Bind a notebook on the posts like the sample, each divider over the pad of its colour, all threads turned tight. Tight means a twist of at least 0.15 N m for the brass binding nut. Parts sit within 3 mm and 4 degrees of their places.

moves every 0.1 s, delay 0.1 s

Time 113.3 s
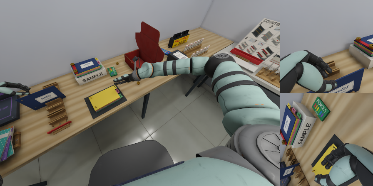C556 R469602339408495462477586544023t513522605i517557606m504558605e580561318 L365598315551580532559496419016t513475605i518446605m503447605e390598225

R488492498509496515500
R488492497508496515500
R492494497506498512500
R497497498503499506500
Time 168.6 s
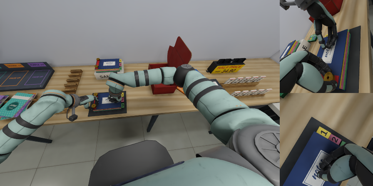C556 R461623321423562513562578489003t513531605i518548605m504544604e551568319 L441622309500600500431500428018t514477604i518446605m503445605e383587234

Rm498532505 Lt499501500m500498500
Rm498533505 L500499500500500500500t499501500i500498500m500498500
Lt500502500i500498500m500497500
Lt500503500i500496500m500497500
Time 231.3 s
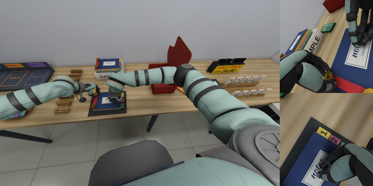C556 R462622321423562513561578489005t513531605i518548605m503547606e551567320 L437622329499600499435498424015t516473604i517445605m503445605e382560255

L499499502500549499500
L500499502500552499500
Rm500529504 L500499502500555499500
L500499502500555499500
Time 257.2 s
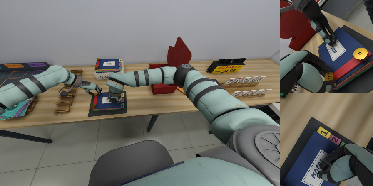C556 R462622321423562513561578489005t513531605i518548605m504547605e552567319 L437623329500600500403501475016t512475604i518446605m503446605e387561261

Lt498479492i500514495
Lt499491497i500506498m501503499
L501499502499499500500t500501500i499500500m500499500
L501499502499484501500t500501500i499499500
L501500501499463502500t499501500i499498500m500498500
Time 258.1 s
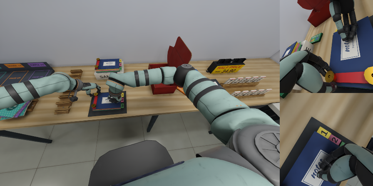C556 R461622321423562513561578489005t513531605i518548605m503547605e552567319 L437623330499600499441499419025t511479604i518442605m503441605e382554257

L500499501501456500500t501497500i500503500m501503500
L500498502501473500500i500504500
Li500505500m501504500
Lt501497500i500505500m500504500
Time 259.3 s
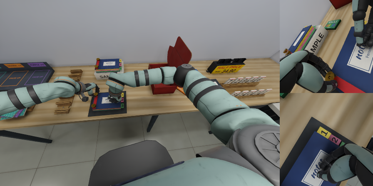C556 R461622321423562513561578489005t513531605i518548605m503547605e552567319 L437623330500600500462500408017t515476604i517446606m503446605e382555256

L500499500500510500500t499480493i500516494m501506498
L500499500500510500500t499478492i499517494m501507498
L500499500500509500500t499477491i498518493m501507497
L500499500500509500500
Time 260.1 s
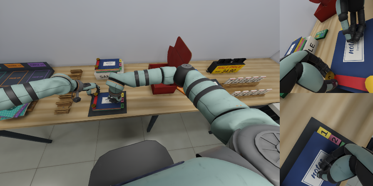C556 R461622321423562513561578489005t513531605i518548605m503547605e552567319 L437623330500600499437499422016t516475604i516446605m503447604e382553257

L500499500500509500500
L500499500500509500500
L500499500500509500500
L500499500500509500500
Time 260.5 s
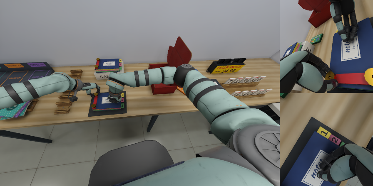C556 R461622321423562513561578489005t513531605i518548605m503547605e551567319 L437623330500600499427499432016t515475604i516446605m503447604e383554257

L500499500500510500500t496476490m501506498
L500499500500510500500
L500499501500509500500
L500499501500509500500
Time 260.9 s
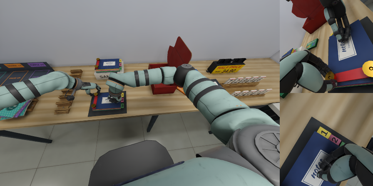C556 R461622321423562513561578489005t513531605i518548605m503547605e552567319 L437623330500600499417500444016t515475604i516446605m504447605e384557258

L500499500500509500500
L500499501500509500500t496477490
L500499501500509500500
L500499501500509500500
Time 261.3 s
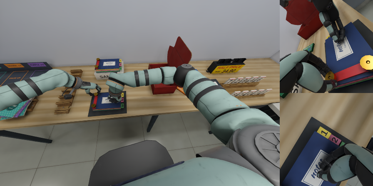C556 R461622321423562513561578489005t513531605i518548605m503547605e552567319 L437623330500600500411500455017t514476604i516446605m504446605e385559259

L500500501500509500500
L501499501500509500500e505501506
L501499501500509500500t495476491
L501499501500509500500
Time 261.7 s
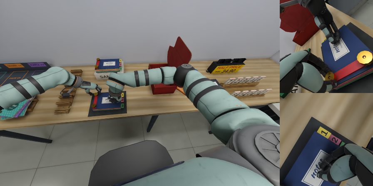C556 R461623321423562513561578489005t513531605i518548605m503547605e552567319 L437623330500600500406500467017t514476604i516446605m504446605e386560261

L501499501500509500500
hold
hold
L500499500
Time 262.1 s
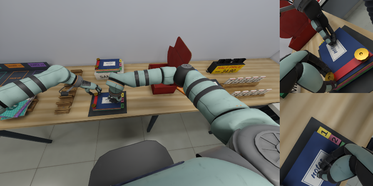C556 R461623321423562513561578489005t513531605i518548605m504547605e552567319 L437623330500600500403500475017t512476604i516446605m504446605e387561262

hold
Rm499526505
hold
hold
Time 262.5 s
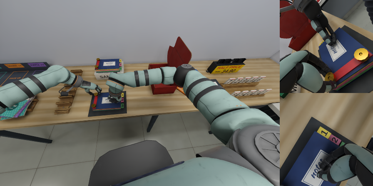C556 R461623321423562513561578489005t513531605i518548605m503547605e552567319 L437623330500600500403500475017t511476604i516446605m504446605e387561262

Lt499486496i501510497m500504499
L501499502500496501500t500499500i500501500m500501500
L500500502500478501500t500501500i500499500m500499500
L499500501500459501500t500501500i499498500m500498500
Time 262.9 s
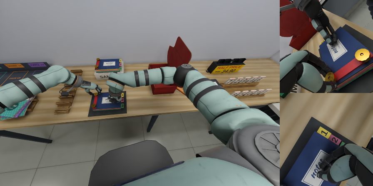C556 R461623321423562513561578489005t513531605i518548605m503547605e551567319 L437623330499600500408499461020t512478605i517445606m504446605e386559260

L499500500500454501500t499501500i499498500m500497500
L501500499500457499500t500502500i499498500m500497500
L502500499500458499500t501504500i500497500m500495500e497502495
L501499500500454500500i501497499m500494500
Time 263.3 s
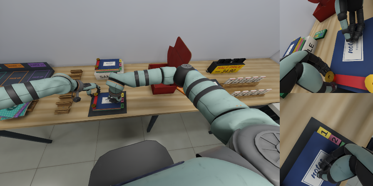C556 R461623321423562513561578489004t513531605i518548605m503547605e551568319 L437623330499600499452498412025t511480605i516442606m504443605e382554257

L500499501501460500500t502494500i502506500m500504501
L500498502502480500500t501494500i502506500m500504500
Lt501494500i501505500m500505500
L500499500500499500500t500500499i500500499m500506500
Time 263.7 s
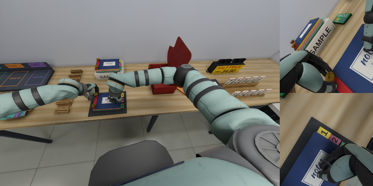C556 R461623321423562513561578489005t513531605i518548605m503547605e551568319 L437623330500600500487500401020t513478605i518444606m504445605e383558257

R500506500 Lm500505500
Lt500499500i500502500m500501500
L500499500500505500500t501489498i499508498m500502498
L500499500500512500500t502483495i499512497m500503497
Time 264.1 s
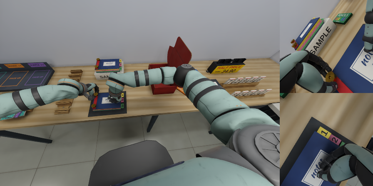C556 R461623321423562513561578489005t513531605i518548605m503548606e551567319 L437623330500600500484500401019t513478605i518445605m503446606e383557257

L500499500500517500500t501485496i499510497m500504498
L501499500499517500500t501483495i500511497m500504498
L501499500499515500500t500482494i500513496m500505498
Rm499525504 L501499500500512500500t499480493
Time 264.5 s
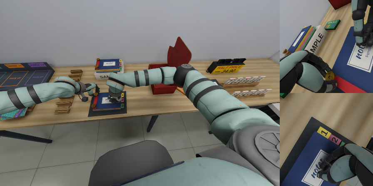C556 R461623321423562513561578489005t513531605i518548605m503548606e552567319 L437623330500600499458499409017t515476604i518445605m503447604e382555257

L501499500500510500500t499478492i499515495m501506498
L501499500500509500500t499476491i499516494m501507498
L500499500500509500500t499475490i499517493m501507497
Rm499525504 L500499500500509500500
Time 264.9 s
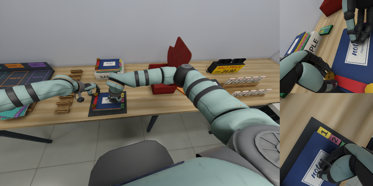C556 R461623321423562513561578489005t513531605i518548605m503548605e552567319 L437623330500600500448500415016t515475604i518446605m503447605e382553257

L501499500500509500500
L501499500500509500500
L501499500500510500500
L501499500500510500500
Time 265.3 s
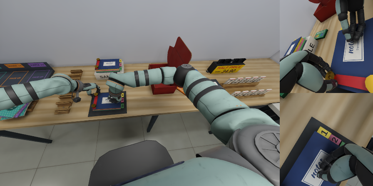C556 R461623321423562513561578489005t513531605i518548605m503547605e552567319 L437623330500600500436500423016t515475604i519446605m503447604e383553257

L501499500500509500500
Rm499525505 L501499500500509500500t498475490i498516494
L501499500500509500500
L501499500500509500500
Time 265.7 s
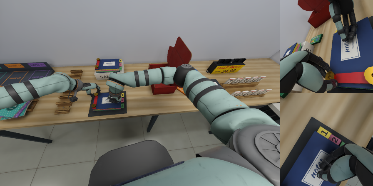C556 R461623321423562513561578489005t513531605i518548605m503547605e552567319 L437623330500600500426500432016t515475604i517446605m503447604e383554258

L501499500499509500500e503503504
L501499500500509500500t497475490i500517494
L500499501500510500500
L501499500500510500500
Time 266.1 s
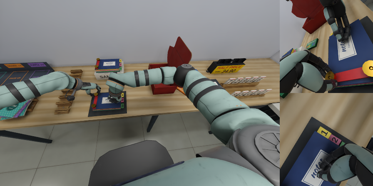C556 R461622321423562513561578489005t513531605i518548605m503548605e552567319 L437623330500600500417500443016t515475604i517446605m503447604e384556258

L501499500500509500500t496475490
Rm499524505 L501499500500509500500
L501499500500509500500
L501499501500509500500
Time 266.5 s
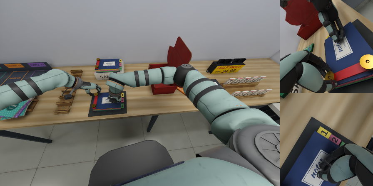C556 R462622321423562513561578489005t513531605i518548605m503548605e552567319 L437623330500600500410500455016t513475604i518446605m503447605e385558259

L501499501500509500500
L501499500500509500500
L501499500500510500500
L501499501500510500500
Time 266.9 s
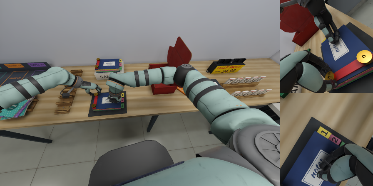C556 R462622321423562513561578489005t513531605i518548605m503548605e552567319 L437623330500600500405500469016t513475604i518446605m503447605e386560261

L501499501500507500500
L501499500500504500500t496475490
hold
hold
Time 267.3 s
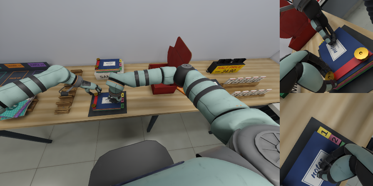C556 R462622321423562513561578489005t513531605i518548605m504548605e552567319 L437623330500600500403500475016t513475604i518446605m503447605e387561262

Lt498486495i500509497m501504498
L501499501499495500500t500499500i500501500m500501500
L501499501499477501500t501501500i500499500m500499500e492488493
L500500500500460502500t500501500i500498500m500498500
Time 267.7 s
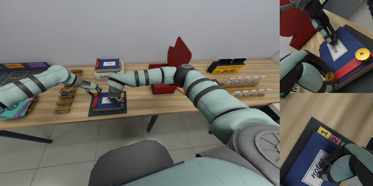C556 R461622321423562513561578489005t513531605i518548605m503548605e552567319 L437623330500600499408499460019t513478605i518445605m503446605e386559260

L500500500500456501500t500501500i500497500m500497500
L500499500500459499500t501502500m500497500
L502499499500459499500t501504500i499496500m500495500e496503494
Rm499523505 L502499499500456500500e498526492
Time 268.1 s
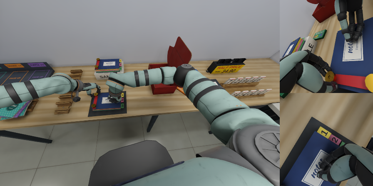C556 R461622321423562513561578489005t513531605i518548605m503548605e551567319 L438623329500600498451498413025t513480605i518442605m503443605e382552257

L499498501501459500500t500498500i500505500m501503501
L499498502502477500500t500498500i500505500m500504501
L500499502501493501500i500506500
R501507500 Li500501500m500505500
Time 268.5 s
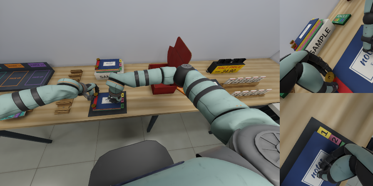C556 R461623321423562513561578489005t513531605i518548605m503547605e551567319 L438623330500600500486500401022t513480605i518444606m503444606e383559257

Lm500506500
R500507500 Lm500506500
Rm499524506 L500500499500503500500t501493499i500505499m500502499
L500500499500510500500t501485496i500511497m501504497
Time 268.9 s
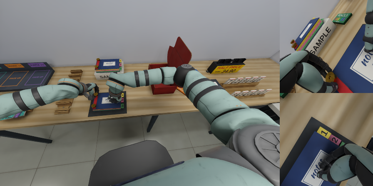C556 R461623321423562513561578489004t513531605i518548605m503547606e551568319 L437623330500600500482500402019t513478605i518445606m503447606e383559257

L500500499500516500500t502477492i499516494m501507495
Rm499524505 L500499500500518500500t502476491i499517494m501509496
L500499500499516500500t500483494i499513495m500507497
Rm499524504 L501499500499512500500t499481493i499515494m500507497
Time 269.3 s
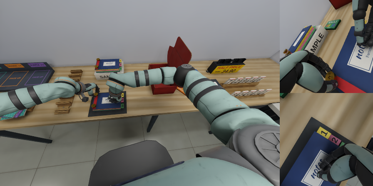C556 R462623321423562513561578489004t513531605i518548605m503547606e552568319 L437623330499600500461499408016t516476604i518446605m503448605e382556256

L501499499500510499500t498478492i499517494m501508497
L501499499500509499500t498476491i500517493
L500499500500509500500
Rm499525504 L501499499500509500500t497477491
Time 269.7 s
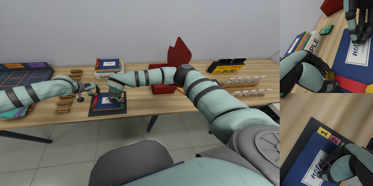C556 R462623321423562513561578489004t513531605i518548605m503546605e552567319 L437623330500600500448500414016t516476604i519447605m504448605e382555256

R500507500 L501499499500509500500
Rm499526505 L500499499500510500500
L501499500500510500500
L501499500500509500500
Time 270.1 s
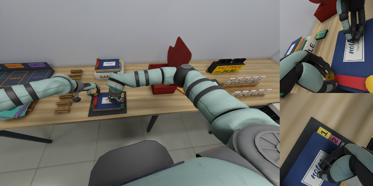C556 R462623321423562513561578489004t513531605i518548605m504546605e552568319 L437623330500600500437500423016t515476604i519447605m504448605e382554257

Rm499527505 L500499499500509500500
L500499500499509500500
Rm499528505 L501499500499509500500
L501499499500510500500
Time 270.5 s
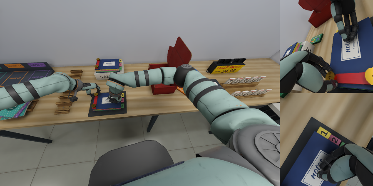C556 R462623321423562513561578489004t513531605i518548605m504546605e552568319 L437623330500600499427500432016t515476604i519447605m504448605e383556257

L500499500500510500500
L501499500500509500500e503502504
Rm499529505 L501499499500509500500
L501499499500509500500
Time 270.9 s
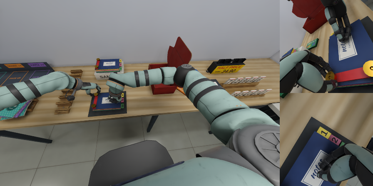C556 R462623321423562513561578489004t513531605i518548605m504546605e552568319 L437623330500600500418500443016t515476604i519447605m504448605e384557258

L500499500500509500500
L500499500500510500500
Rm499529505 L501499500500510500500
Rm499530505 L501499500500509500500t497477491
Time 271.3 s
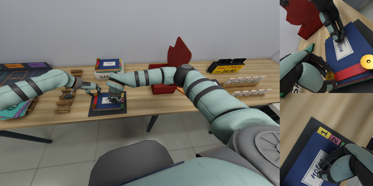C556 R462623321423562513561578489004t513531605i518548605m504546605e552568319 L437623330500600500411500455016t515476604i519447605m504448605e385559259

L501499499500509500500
L501499500500510500500
L501499500500510500500
Rm499530505 L500498500500509500500
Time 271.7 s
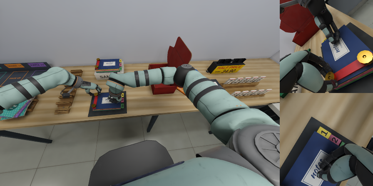C556 R462623321423562513561578489004t513531605i518548605m504547605e552568319 L438623330501600500405500468016t515476604i520448604m504447605e386561261

L500499501500508500500t496476491i497514495
hold
hold
Rm499531505
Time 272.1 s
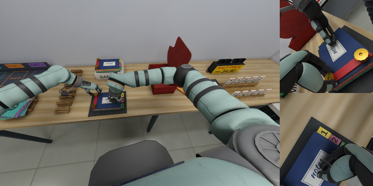C556 R461623321423562513561578490004t513531605i518548605m504547605e552568319 L438623330501600500403501475016t515476604i517448605m504447605e387562262

hold
L500499501
Rm498531505
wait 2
Lt496482494i500511496m500507497
Rm498530504 L499499502500496501500t498494498i500504499m500503499
L499499503500478501500t500501500i500499500m500499500
L499499502500459501500t500501500i499499500
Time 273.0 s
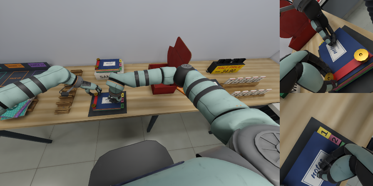C556 R461623321423562513561578489005t513531605i518548605m503547606e551568319 L438623330500600500405500468017t514477604i518448605m503446606e386560260

L498500501500454501500t500501500i499499500m500498500
Rm499530504 L499500500500457500500t500502500i499499500m500499500
L500500499500457500500t500504500i500496500m500497499e497502495
L501499500500453500500i500496500m500497499
